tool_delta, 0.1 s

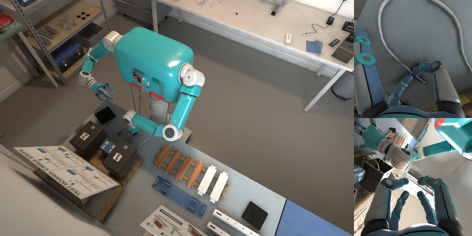R -382 1049 787, 80 13 -59, 0 -98 -21, 30, tips 0 -21 123, 22 0 123, 0 22 123, -21 0 123. L -262 1338 702, 1 100 0, 84 -1 -55, 4, tips 0 8 111, 96 0 108, 0 -9 111, -97 0 108. Base. Camera 1337, 1 85 53, 100 -2 0

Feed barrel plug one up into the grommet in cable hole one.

R500500500500500500499i500500500m500500500r500500500 L500501502500500500499t500500498i500500500m500502498r501500501
